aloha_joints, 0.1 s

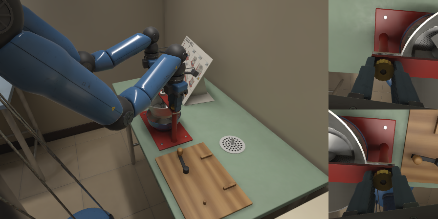R joints -21 29 79 0 -107 -161, 568 -28 202, 0 1 -100, 4 -100 -1, 29. L joints 0 32 74 0 -105 161, 619 216 201, 0 1 -100, -32 -95 -1, 28. Torso joints 801. Base. Camera 108 -618 721, 46 67 -58, 82 -58 -2
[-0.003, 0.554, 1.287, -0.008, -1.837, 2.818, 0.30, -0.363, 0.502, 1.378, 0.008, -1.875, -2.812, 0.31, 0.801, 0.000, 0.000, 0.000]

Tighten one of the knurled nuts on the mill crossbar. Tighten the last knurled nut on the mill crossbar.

[-0.004, 0.552, 1.287, -0.006, -1.835, 2.452, 0.00, -0.366, 0.502, 1.376, 0.000, -1.878, -2.444, 0.00, 0.801, 0.000, 0.000, 0.000]
